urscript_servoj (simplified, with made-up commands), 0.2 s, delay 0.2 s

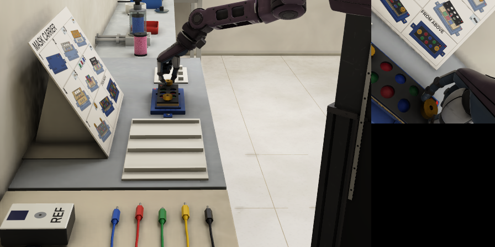R joints -49 24 65 73 78 -43 -38, 6 -615 46, 0 0 -100, 71 -71 0, 2, tips -1 29 104, 26 50 104, 6 37 59, -8 35 53, -18 34 47. Torso joints 832. Base. Camera 1046 426 522, -67 -63 -38, -69 73 1
servoj([-0.8610, 0.4164, 1.1389, 1.2662, 1.3582, -0.7543, -0.6582])
rq_move(248)
set_thumb([-0.001, 0.029, 0.104])
set_index([0.026, 0.050, 0.104])
set_middle([0.006, 0.037, 0.059])
set_ring([-0.008, 0.035, 0.053])
set_little([-0.018, 0.034, 0.047])
set_torso([0.832])
set_base([0.000, 0.000, 0.0000])

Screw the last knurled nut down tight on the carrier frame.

servoj([-0.8603, 0.4173, 1.1389, 1.2646, 1.3591, -0.7543, -0.6591])
rq_move(255)
set_thumb([0.009, 0.034, 0.104])
set_index([0.018, 0.045, 0.103])
set_ring([-0.008, 0.035, 0.052])
set_little([-0.018, 0.034, 0.046])
set_base([0.000, 0.000, 0.0001])
